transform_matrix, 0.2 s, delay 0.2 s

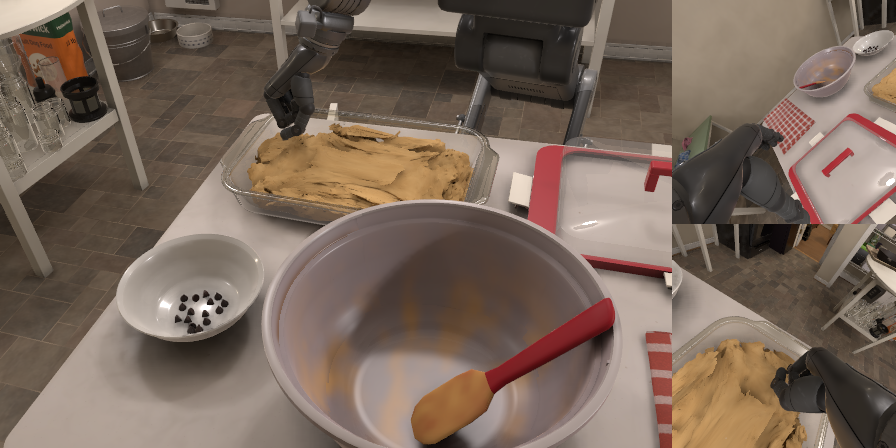R 572 -178 45, 15 29 -95, 20 -95 -26, 0, tips 35 65 103, 21 42 63, 6 40 64, -10 38 59, -22 37 55. L 458 401 319, 0 0 -100, -100 0 0, 96, tips 15 12 123, 21 -106 124, 4 -106 125, -13 -107 122, -28 -104 102. Base. Camera 1280 257 558, -68 -37 -64, -44 90 -6
right matrix: 0.968 0.200 0.152 0.572 0.150 -0.946 0.289 -0.178 0.201 -0.257 -0.945 0.045; gripper: 0.000; thumb: 0.035 0.065 0.103; index: 0.021 0.042 0.063; middle: 0.006 0.040 0.064; ring: -0.010 0.038 0.059; little: -0.022 0.037 0.055
left matrix: 0.001 -1.000 -0.001 0.458 -1.000 -0.001 -0.002 0.401 0.002 0.001 -1.000 0.319; gripper: 0.096; thumb: 0.015 0.012 0.123; index: 0.021 -0.106 0.124; middle: 0.004 -0.106 0.125; ring: -0.013 -0.107 0.122; little: -0.028 -0.104 0.102
base: 0.000 0.000 0.000

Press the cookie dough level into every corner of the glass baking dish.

right matrix: 0.951 0.281 0.125 0.573 0.234 -0.925 0.300 -0.169 0.200 -0.256 -0.946 0.060; thumb: 0.034 0.065 0.102; middle: 0.005 0.041 0.064
left matrix: 0.001 -1.000 -0.001 0.459 -1.000 -0.001 -0.002 0.401 0.002 0.001 -1.000 0.318
base: 0.000 0.000 -0.001
